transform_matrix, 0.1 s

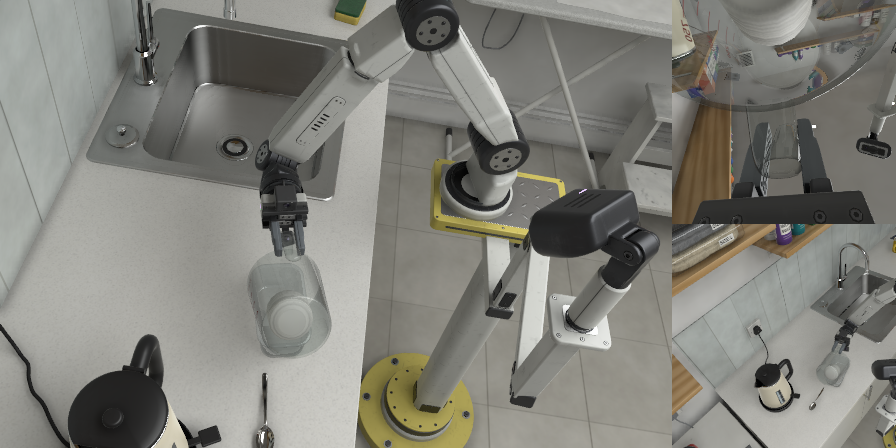R 433 284 1141, -26 96 7, -97 -26 0, 22. Camera 404 868 1941, -3 -62 -78, -99 -11 13
matrix: -0.020 -0.967 -0.256 0.433 0.069 -0.257 0.964 0.284 -0.997 0.002 0.072 1.141; gripper: 0.022

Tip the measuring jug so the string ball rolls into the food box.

matrix: -0.027 -0.966 -0.255 0.434 0.098 -0.257 0.962 0.281 -0.995 0.001 0.101 1.141; gripper: 0.000
